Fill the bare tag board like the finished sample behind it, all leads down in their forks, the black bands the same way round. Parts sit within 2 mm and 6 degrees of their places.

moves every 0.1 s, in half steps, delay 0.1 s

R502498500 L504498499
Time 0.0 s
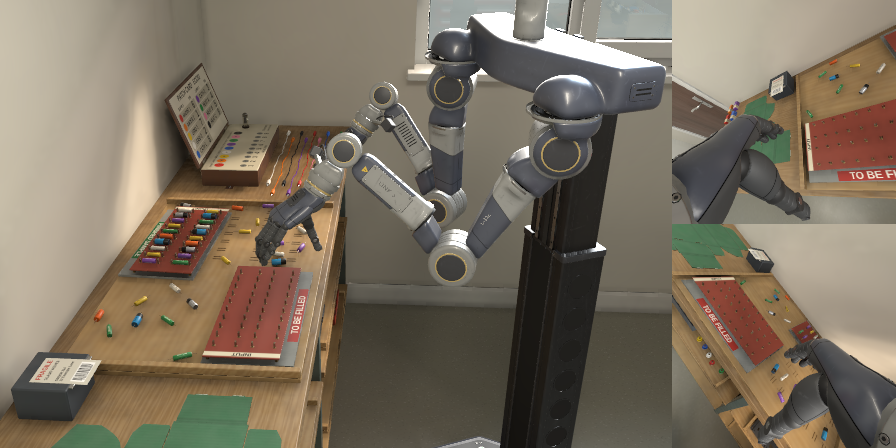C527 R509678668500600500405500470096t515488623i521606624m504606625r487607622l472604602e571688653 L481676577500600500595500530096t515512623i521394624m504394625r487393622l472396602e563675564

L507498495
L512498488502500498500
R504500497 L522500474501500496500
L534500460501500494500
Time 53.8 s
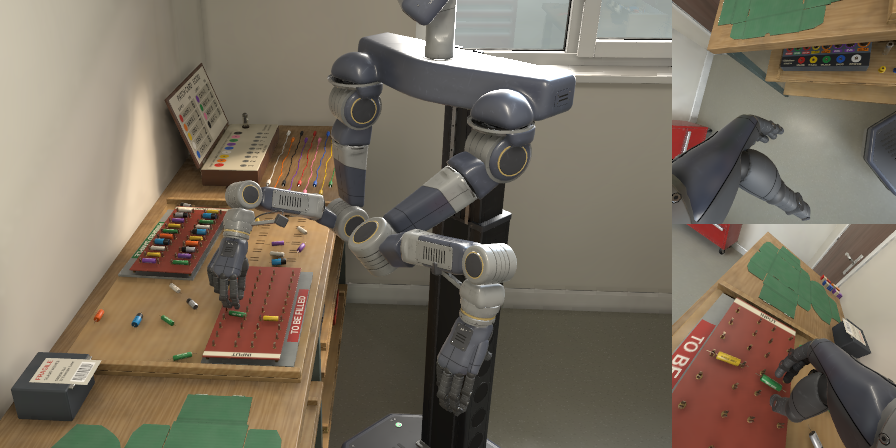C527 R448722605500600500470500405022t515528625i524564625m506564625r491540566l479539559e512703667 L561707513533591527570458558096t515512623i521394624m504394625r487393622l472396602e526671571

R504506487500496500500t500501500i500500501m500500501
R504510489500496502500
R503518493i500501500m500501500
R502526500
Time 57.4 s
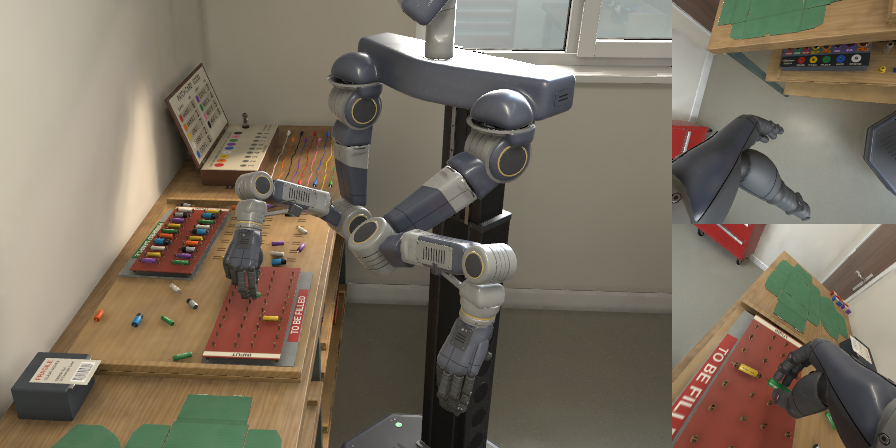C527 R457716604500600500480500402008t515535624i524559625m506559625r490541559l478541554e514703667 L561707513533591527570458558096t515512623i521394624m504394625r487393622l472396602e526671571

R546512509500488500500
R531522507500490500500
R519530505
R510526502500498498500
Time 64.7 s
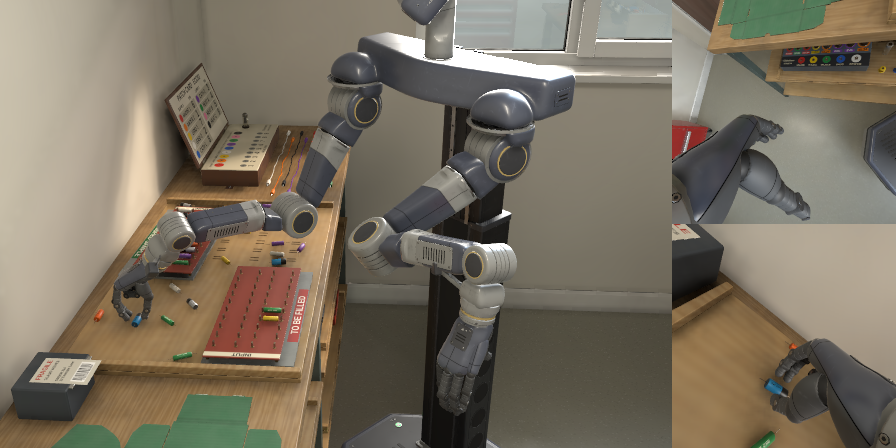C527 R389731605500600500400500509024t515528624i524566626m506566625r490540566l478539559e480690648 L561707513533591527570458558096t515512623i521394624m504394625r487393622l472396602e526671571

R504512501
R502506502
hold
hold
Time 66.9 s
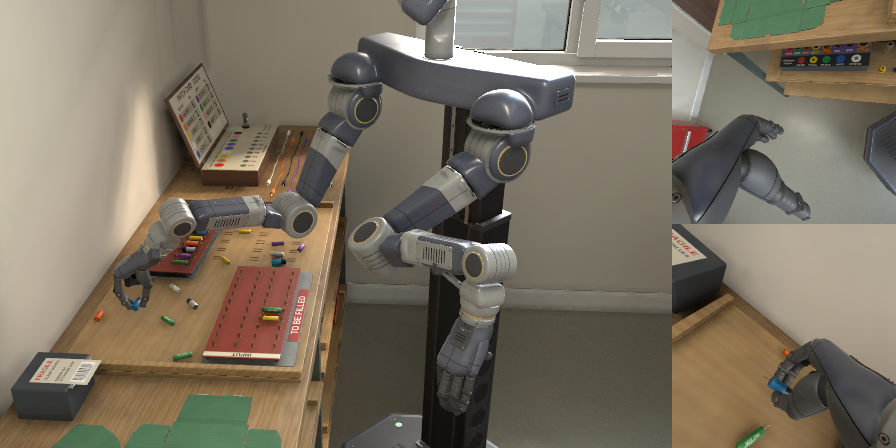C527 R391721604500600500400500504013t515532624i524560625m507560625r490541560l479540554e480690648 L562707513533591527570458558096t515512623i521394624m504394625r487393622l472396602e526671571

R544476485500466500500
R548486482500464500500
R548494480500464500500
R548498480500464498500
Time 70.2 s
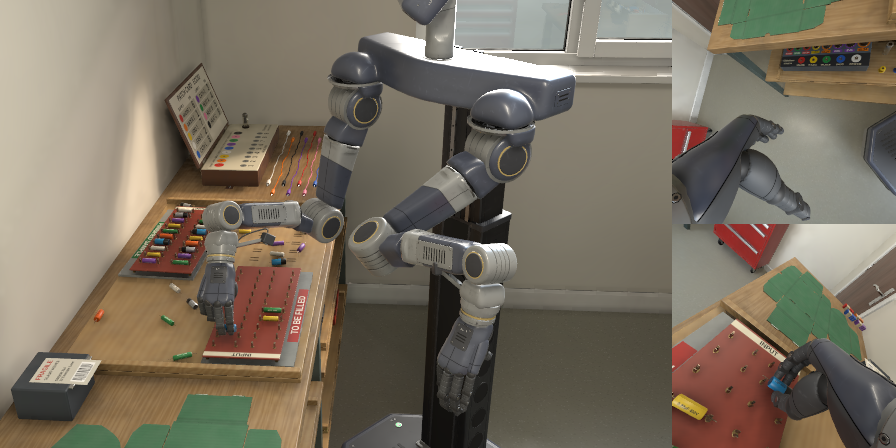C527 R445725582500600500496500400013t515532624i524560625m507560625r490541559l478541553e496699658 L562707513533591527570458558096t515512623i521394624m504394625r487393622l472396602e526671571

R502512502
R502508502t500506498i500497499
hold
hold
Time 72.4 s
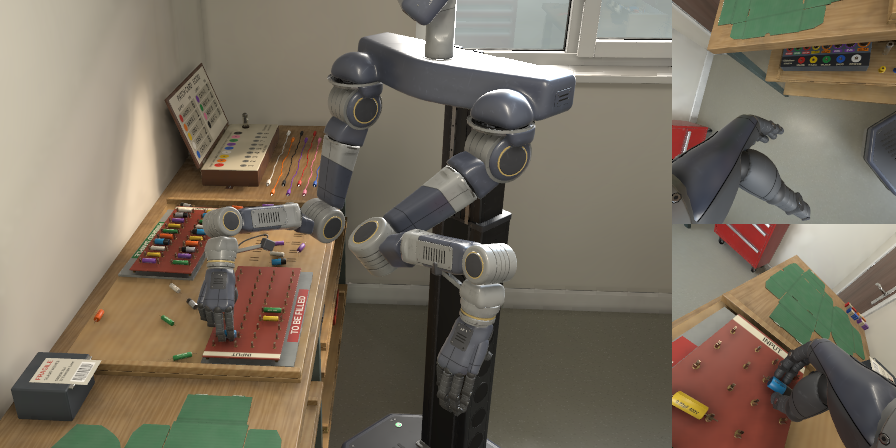C527 R445728582500600500496500400018t515530624i524563625m507563625r490541559l478541553e497699659 L562707513533591527570458558096t515512623i521394624m504394625r487393622l472396602e526671571

R502498502
R503496504r500500502l500500503
R501492504r500500502
R500488502
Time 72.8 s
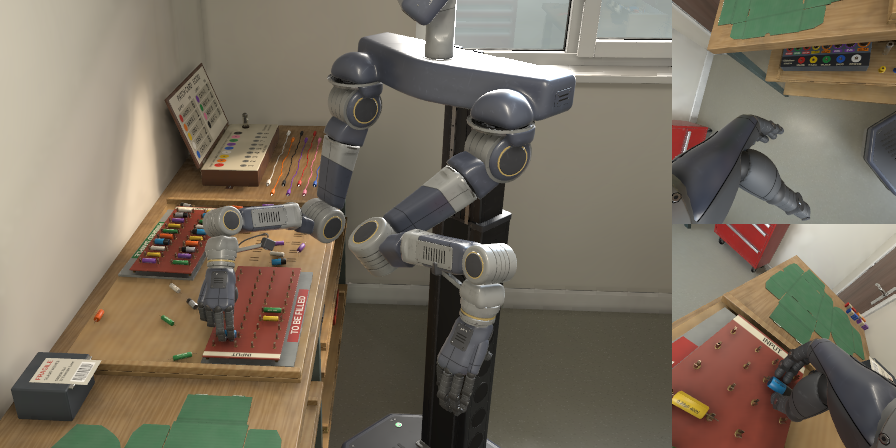C527 R445728582500600500496500400020t515530624i524565626m507564625r490541561l478541556e497699659 L562707513533591527570458558096t515512623i521394624m504394625r487393622l472396602e526671571

R502480502r500500502l500500501
R502470502r500500502
R496462501500498500500r500500502
R490460498500494500500l501499501
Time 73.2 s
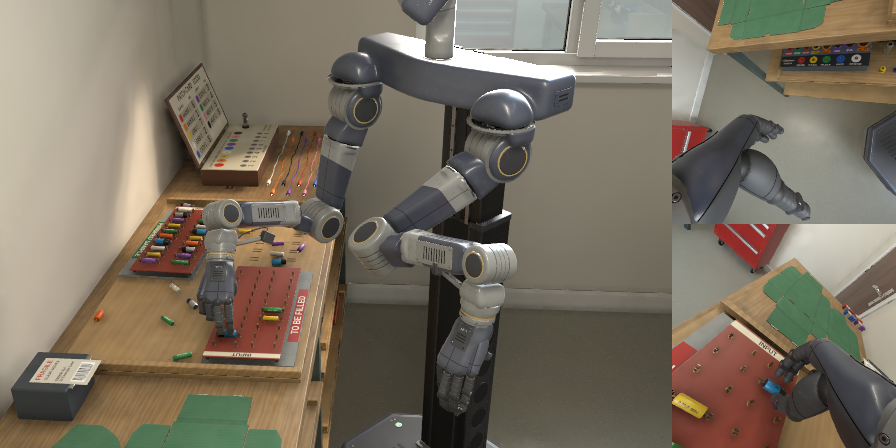C527 R445722582500600500496500400020t515529624i524565626m507564625r490541564l478540558e496699658 L562707513533591527570458558096t515512623i521394624m504394625r487393622l472396602e526671571

R479470493500488500500r500499501
R462486490500480500500r500499501
R445504484500474500500l500499501
R430524479500472500500
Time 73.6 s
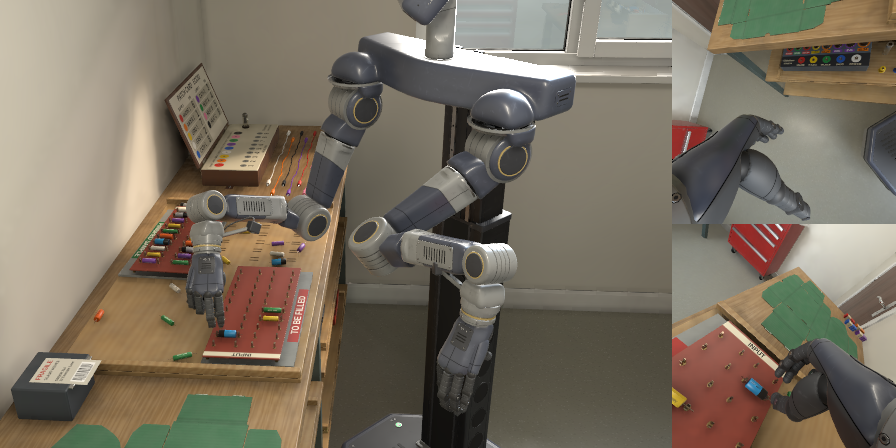C527 R440718581500600500505500400020t515529624i524565626m507564625r490540566l479540559e488695655 L562707513533591527570458558096t515512623i521394624m504394625r487393622l472396602e526671571

R428534479500472500500
R439536483498474500500
R458532488498478500500
R475522494500486500500
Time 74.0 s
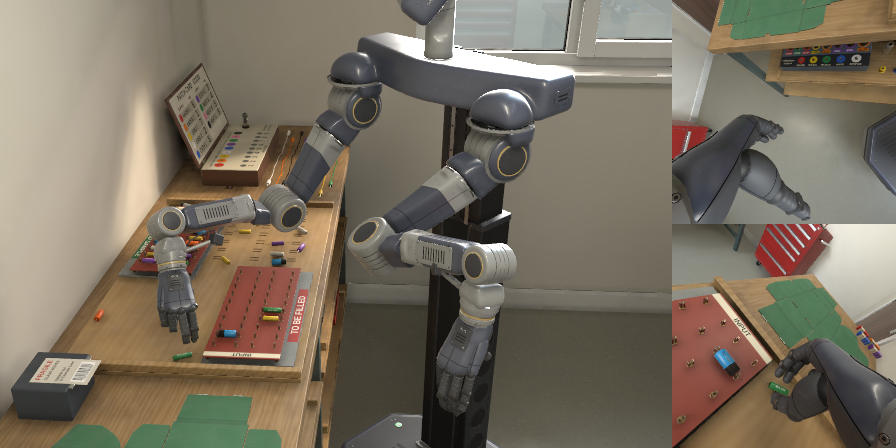C527 R424725576500600500528500404020t515529624i524565626m507564625r490540566l478539560e474685648 L561707512533591527570458558096t515512623i521394624m504394625r487393622l472396602e526671571

R487510496500492502500
hold
R502500502
hold
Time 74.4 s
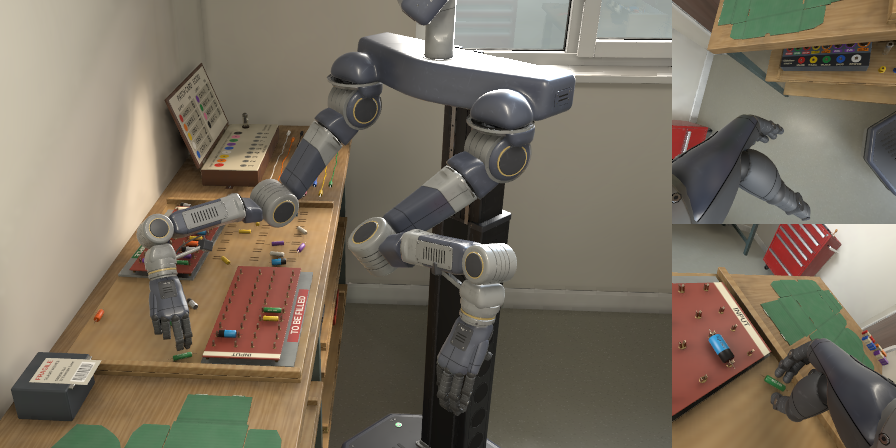C527 R421727575500600500533500406020t515529624i524565626m507564625r490540566l478539560e469680645 L562707513533591527570458558096t515512623i521394624m504394625r487393622l472396602e526671571

hold
R507508493500496500500
R510516484500492500500
R508522489500494500500
R504524497
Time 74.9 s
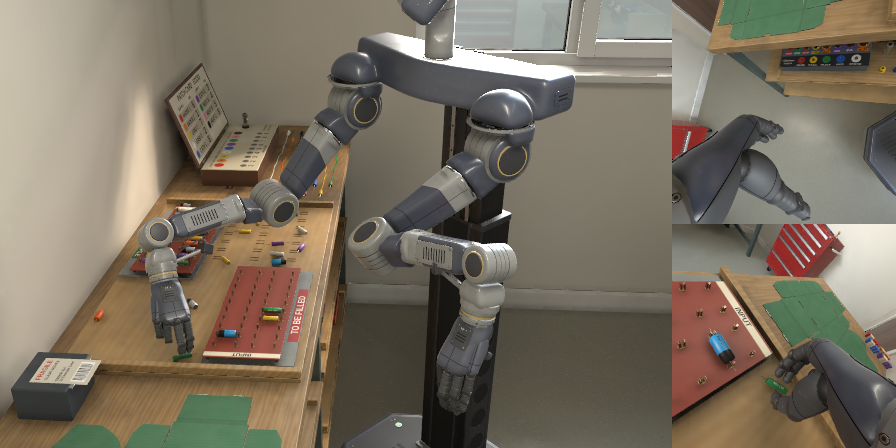C527 R422729573500600500536500407020t515529624i524565626m507564625r490540566l478539560e469679643 L562707513533591527570458558096t515512623i521394624m504394625r487393622l472396602e526671571

R504522501
R502514502
hold
hold
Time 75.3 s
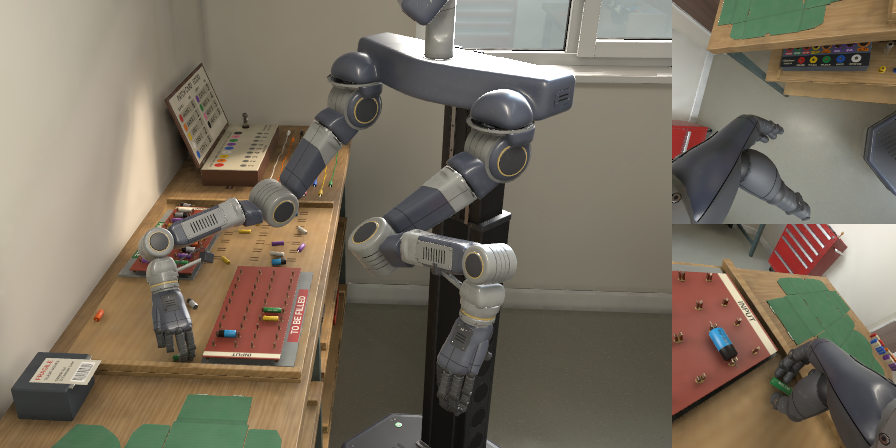C527 R422734572500600500537500407020t515529624i524565626m507564625r490540566l478539560e469679643 L562707513533591527570458558096t515512623i521394624m504394625r487393622l472396602e526671571

Ri499500500
hold
Rt500504500i499495500m500496500
Rt500505500m500495500
Ri500494500m500495500
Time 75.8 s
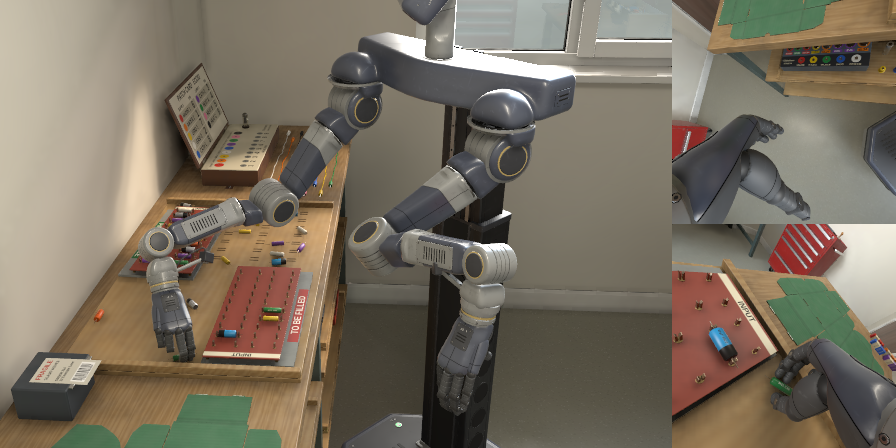C527 R422734572500600500537500407018t515531624i524564626m507563625r490540566l478539560e469679642 L562707513533591527570458558096t515512623i521394624m504394625r487393622l472396602e526671571

Rt500505500i500494499m500495500
Rt500503499i500496499m499498499l501500499
Rt501505498i499495498m499497498r500500497l501501498
Rl501500497
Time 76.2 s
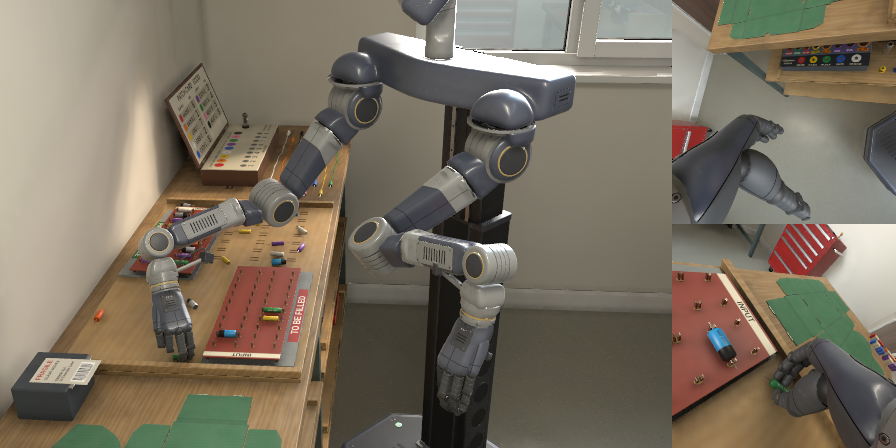C527 R422734572500600500537500407009t515535624i524560626m506559625r490540566l479539559e469679642 L562707512533591527570458558096t515512623i521394624m504394625r487393622l472396602e526671571

Rt500505499i499496499m500497499r500500497
Rr500500497l500500498
R503496504r500500497l500500498
R503488504l500501498
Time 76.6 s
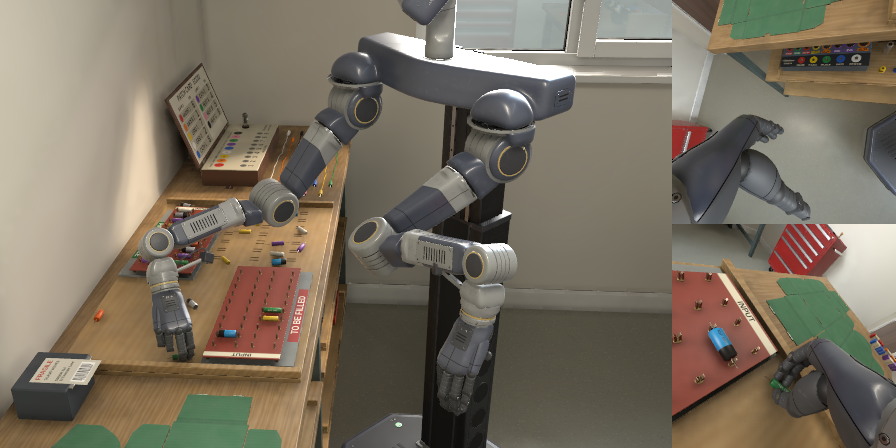C527 R422734572500600500537500407008t515536624i523559625m506558625r490540562l479539556e469679642 L562707513533591527570458558096t515512623i521394624m504394625r487393622l472396602e526671571

R500474502r500501498l500501498
R502460502
R509450507498504500500
R519446515498510498500
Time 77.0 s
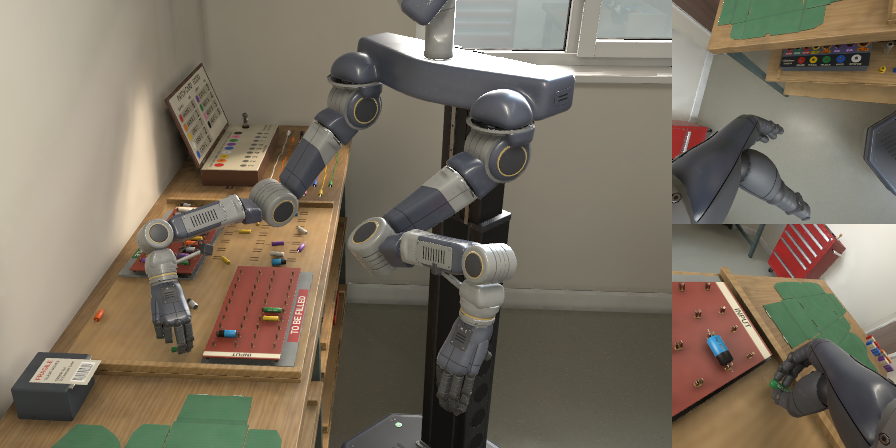C527 R422728572500600500536500407008t515535624i523558625m506558625r490541560l479540554e469679643 L561707513533591527570458558096t515512623i521394624m504394625r487393622l472396602e526671571

R533448527496520499500e528538536
R549456539494528499500r499501499
R569470552493534497500
R578482561493536497500
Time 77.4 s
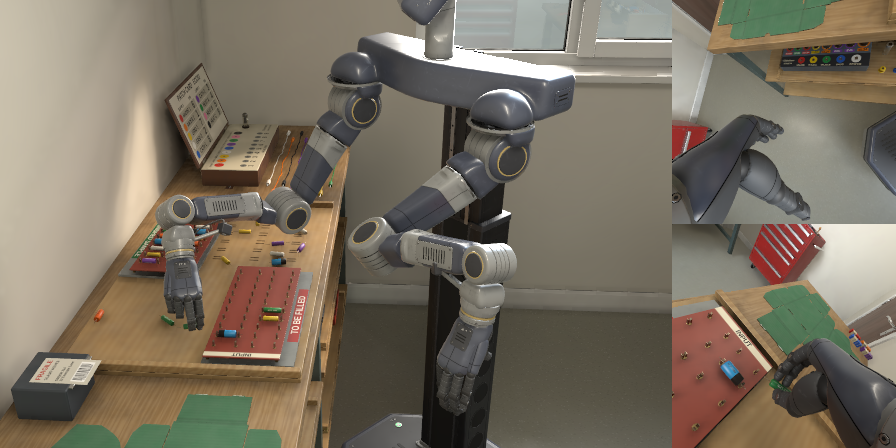C527 R431718579500600496520496402008t515535624i523558625m506558625r490541559l479540554e476688651 L561707513533591527570458558096t515512623i521394624m504394625r487393622l472396602e526671571

R571496556492534499500
R557508544492532499500
R539520528496522499500
R523528519498514500500
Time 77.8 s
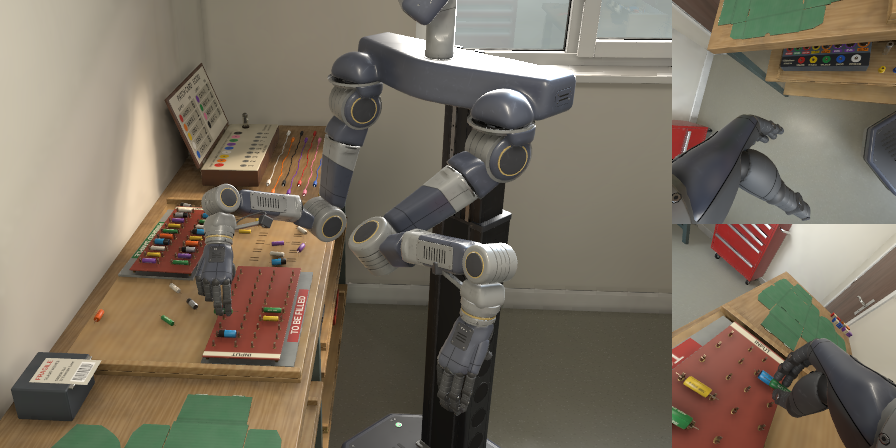C527 R445718590499599490495490401008t515535624i523558625m506558625r490541559l478540554e497700661 L562707513533591527570458558096t515512623i521394624m504394625r487393622l472396602e526671571

R511526508
R505516503
hold
hold
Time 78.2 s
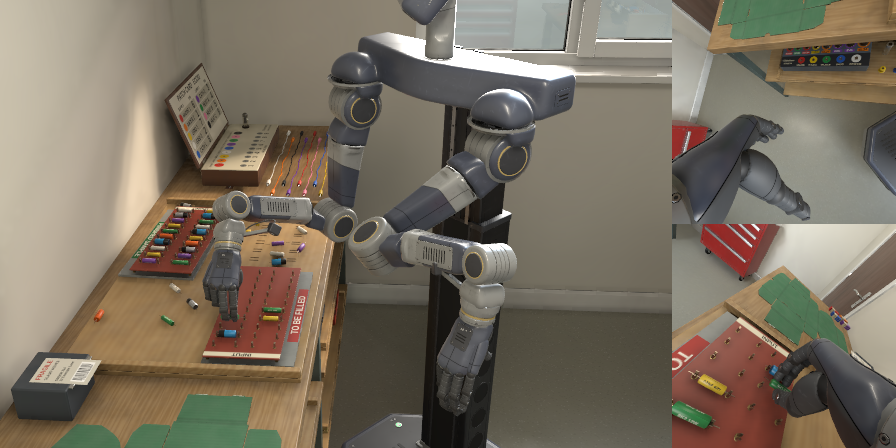C527 R447722591499599490491489401008t515535624i523558625m506558625r490541559l478540554e505702664 L561707513533591527570458558096t515512623i521394624m504394625r487393622l472396602e526671571

hold
R502506500500496500500
R502514500500492500500
R502516500
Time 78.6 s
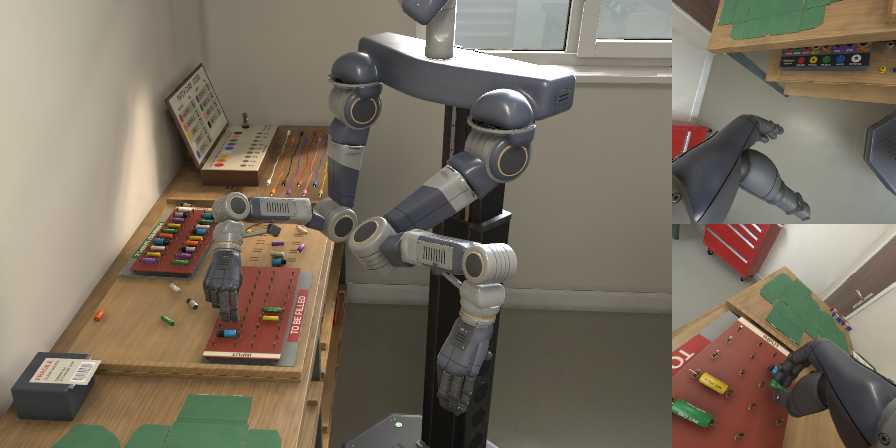C527 R447723591499599490493490401008t515535624i523558625m506558625r490541559l478540554e504701664 L562707513533591527570458558096t515512623i521394624m504394625r487393622l472396602e526671571

R500516500500498500500t500506498i500498500m500499500
R502514502
R502512502
R502508502i500497499m500497499
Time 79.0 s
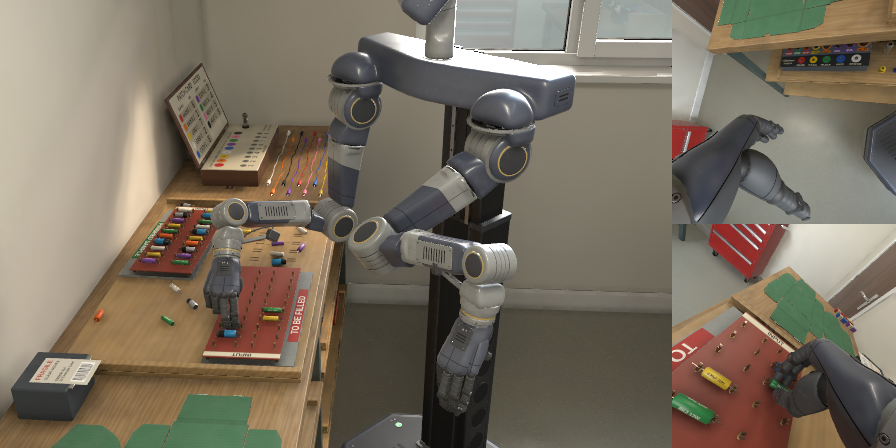C527 R447727591499599490495490401007t515536624i524559626m506558625r490541559l478540554e505702664 L561707513533591527570458558096t515512623i521394624m504394625r487393622l472396602e526671571

hold
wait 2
Rt500503500i500499500m500499500
Rt500501500i500501500m500501500
Rt500499500i500502500m500502500
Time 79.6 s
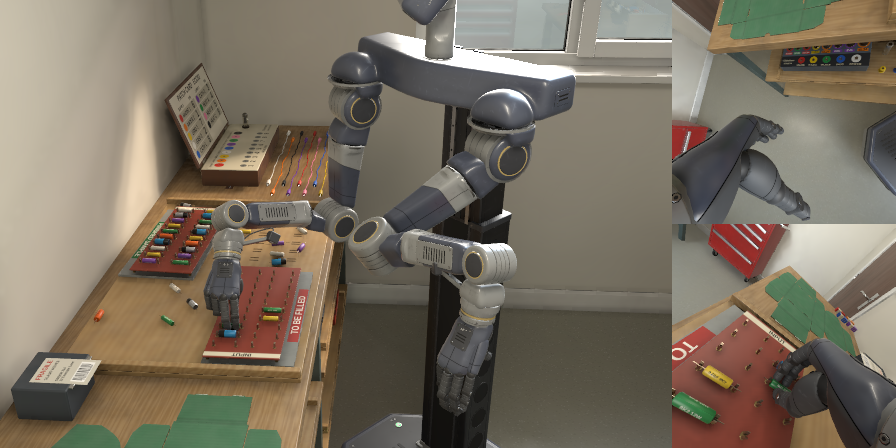C527 R447728591499599490495490401007t515536624i524558626m506558625r490541559l478540554e505702664 L562707513533591527570458558096t515512623i521394624m504394625r487393622l472396602e526671571

Rt500497500i500503500m500503500
Rm500503500
Ri500502500
hold
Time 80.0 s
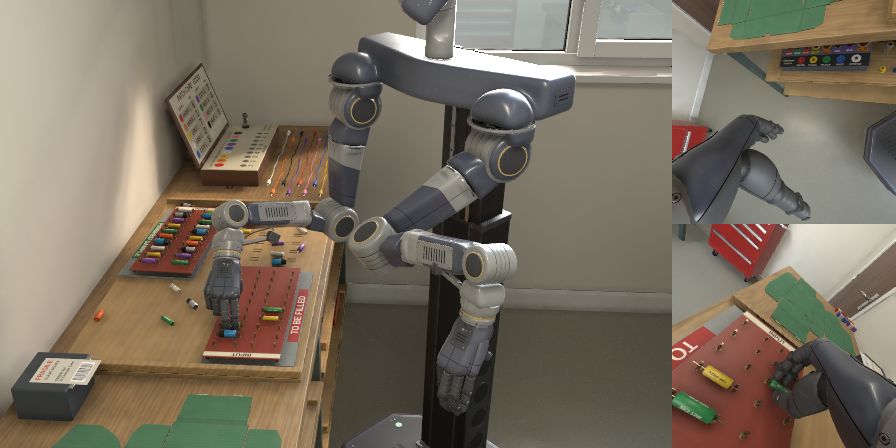C527 R447728591499599490495490401012t515534624i524561626m506560625r490541559l478540554e505702664 L562707513533591527570458558096t515512623i521394624m504394625r487393622l472396602e526671571

hold
R500498500m500502501
R500494500
R502488502m500502500
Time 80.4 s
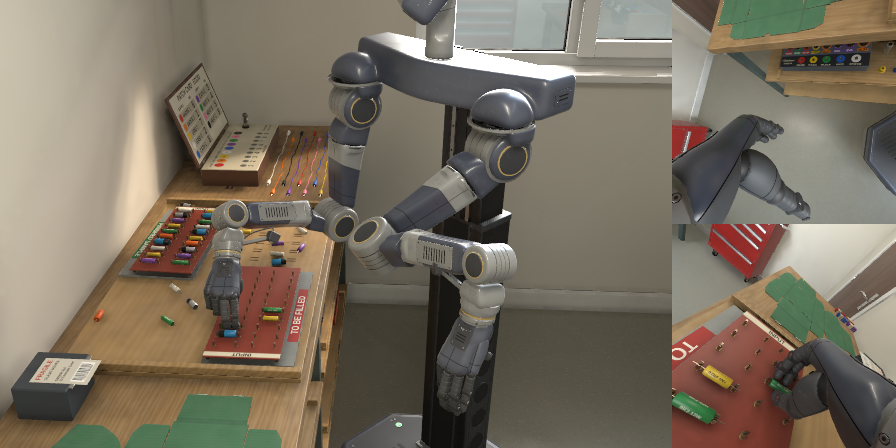C527 R447728591499599490495490401013t514533624i524562626m506561625r490541559l478540554e505702664 L562707513533591527570458558096t515512623i521394624m504394625r487393622l472396602e526671571

R502478502i500501500r500500501l500500501
R499470504500502500500t500499500r500500503l500499502
R494464511500506500500r500500504l500499504
R483462523502512500500i500499500l501499504
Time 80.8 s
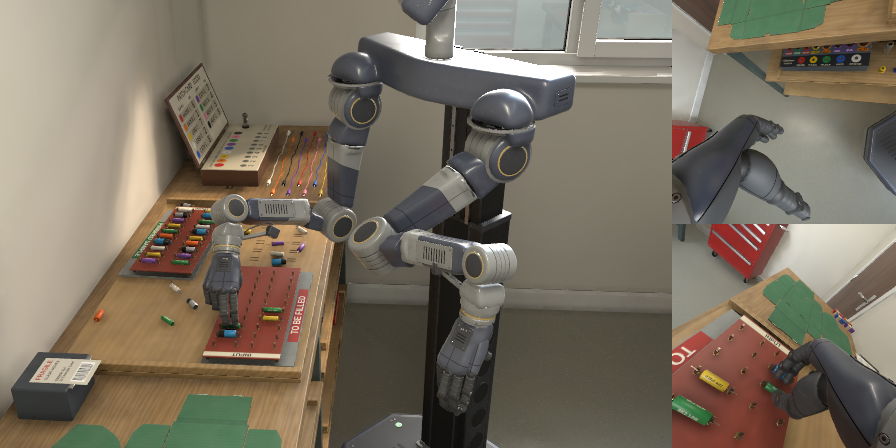C527 R447723591499599490494490401015t515533624i524563626m506563625r490541560l478540555e504701664 L562707513533591527570458558096t515512623i521394624m504394625r487393622l472396602e526671571

R473466537502520500500r500500502
R463474550502526500500r500500502
R453484564504528499500l500500501
R447490573504528497500r500500502
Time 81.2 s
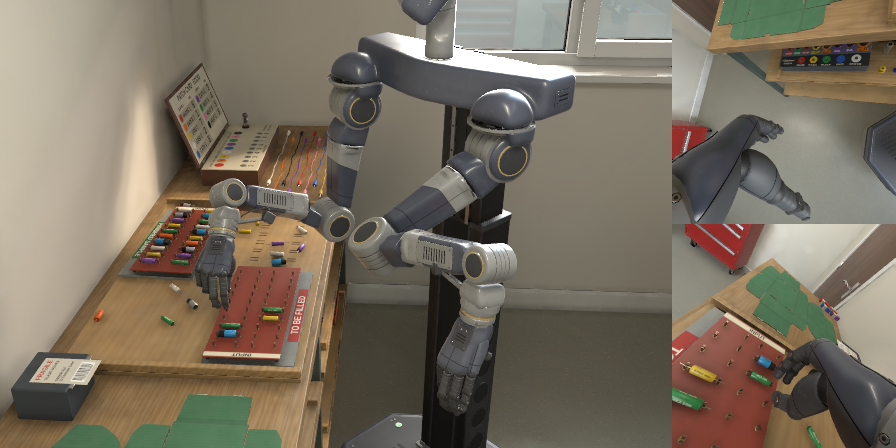C527 R441716598498600491480491402015t514532624i524562626m506563625r490541564l479539559e503701664 L562707513533591527570458558096t515512623i521394624m504394625r487393622l472396602e526671571

R443496574504530497500r500499501
R445500573504530499500r500499501
R445500573504530499500r500499501
R445500573504528499500
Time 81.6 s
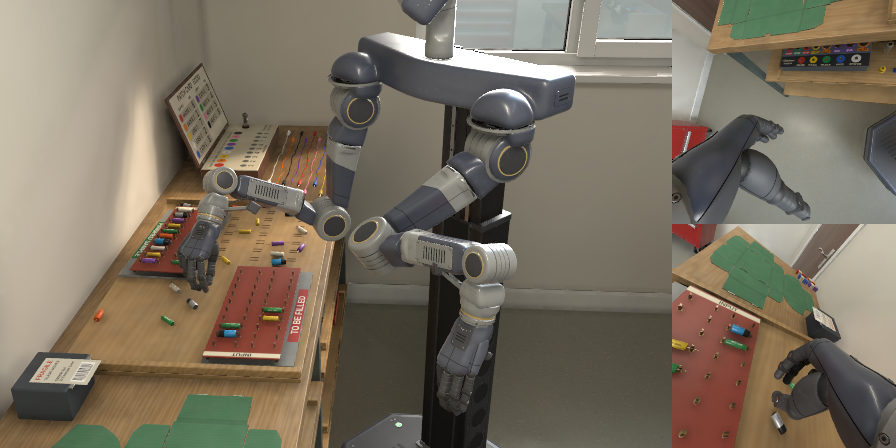C527 R430715612498600494462493408015t514532624i524562626m506563625r490541565l478539559e501701665 L561707513533591527570458558096t515512623i521394624m504394625r487393622l472396602e526671571

R445506573504528499500
R445520573504530497500
R444532571504530497500
R450538567504528499500
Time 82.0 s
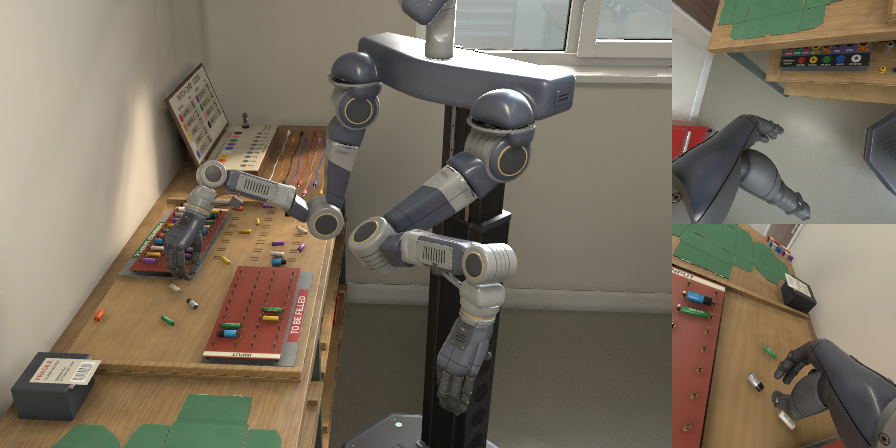C527 R415718630499600497440497420015t514532624i524562626m506563625r490540566l478539559e498700666 L561707513533591527570458558096t515512623i521394624m504394625r487393622l472396602e526671571

R458540557504528499500
R470534541502522500500
R482522527502516500500
R492510513
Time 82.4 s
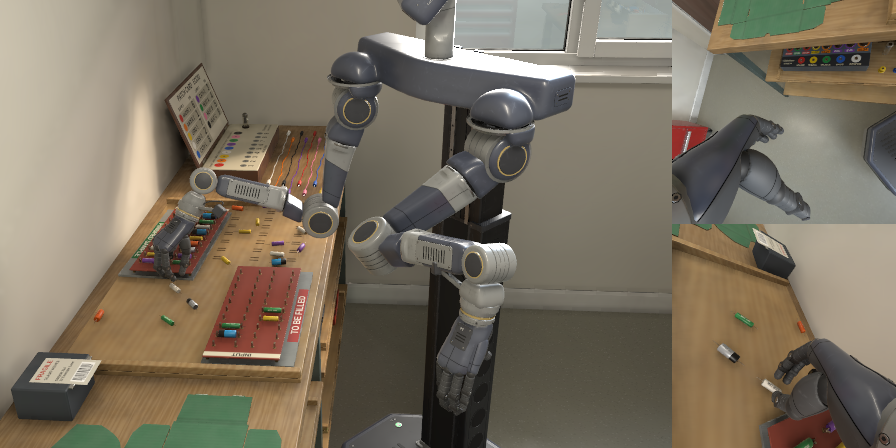C527 R406726643500600499425499434015t514532624i524562626m506563625r490540566l478539559e496700666 L561707513533591527570458558096t515512623i521394624m504394625r487393622l472396602e526671571

R499502504
hold
R502498500
hold
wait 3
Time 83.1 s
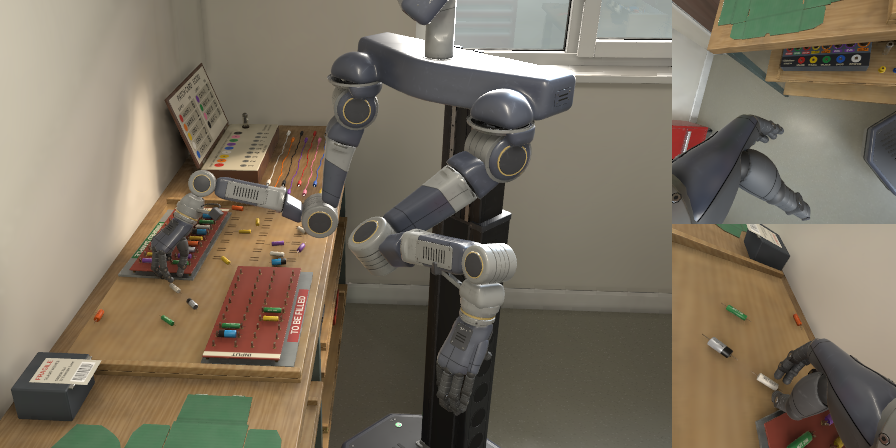C527 R404728645500600500423500436015t514532624i524562626m506563625r490540566l478539559e496699666 L561707513533591527570458558096t515512623i521394624m504394625r487393622l472396602e526671571

R502498500500502500500
hold
hold
R503500493t501498500i500502500m500501500
R504502487500498500500
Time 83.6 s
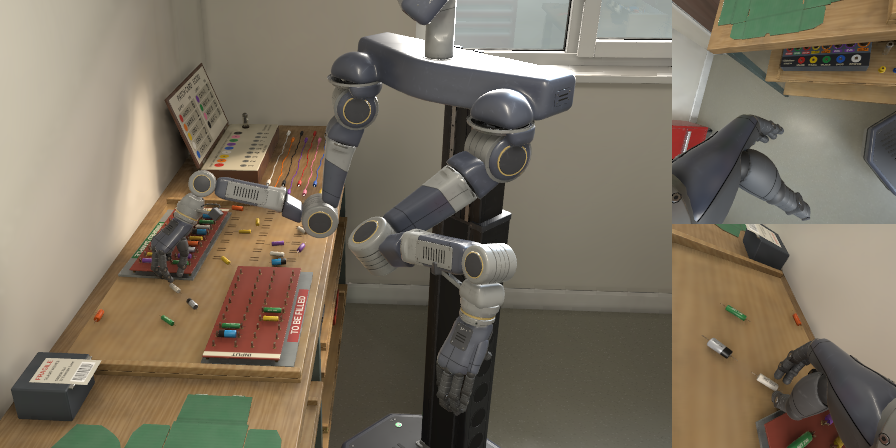C527 R404728644500600500422500437015t514532624i524562626m506563625r490540566l478539559e496699666 L561707513533591527570458558096t515512623i521394624m504394625r487393622l472396602e526671571

R506506485
R504512485t500499500m500501500
R503520491
R502524498
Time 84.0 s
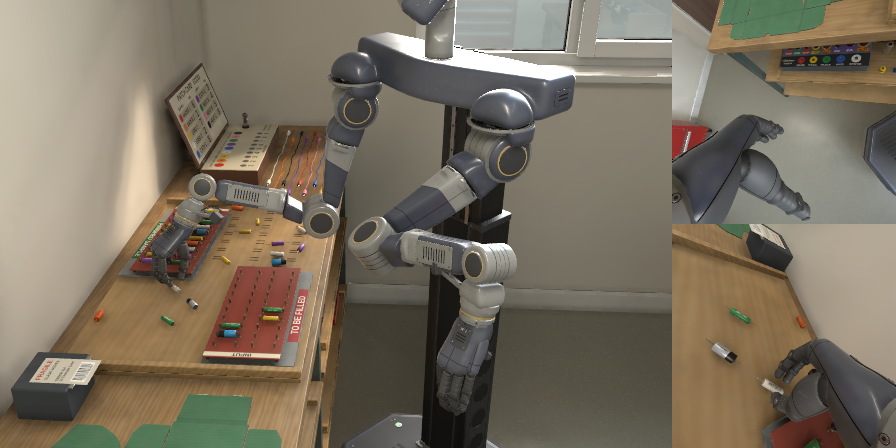C527 R405729641500600500423500436019t515530624i524564626m506564625r490540566l478539559e496700666 L561707513533591527570458558096t515512623i521394624m504394625r487393622l472396602e526671571

R502522500
R502514502
R502506502
hold
